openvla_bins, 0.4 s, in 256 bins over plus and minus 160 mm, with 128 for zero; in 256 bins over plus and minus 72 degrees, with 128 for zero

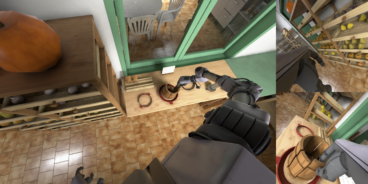R 408 -63 927, -4 36 93, -98 -21 4, 0, tips 15 35 124, 21 54 126, 5 45 63, -12 43 56, -28 40 51. L -308 478 553, -16 31 94, 90 43 1, 34, tips 15 -12 124, 23 -80 125, 5 -43 74, -11 -40 66, -27 -38 60. Base. Head -41 68. Camera 1010, 0 -37 -93

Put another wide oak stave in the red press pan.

129 130 130 128 127 125 0 128 128 128 128 128 128 128 128 128 128 128 128 128 128 128 128 128 128 128 128 128 91 128 128 128 128 128 128 128 128 128 128 128 128 128 128 128 128 128 128 128 128
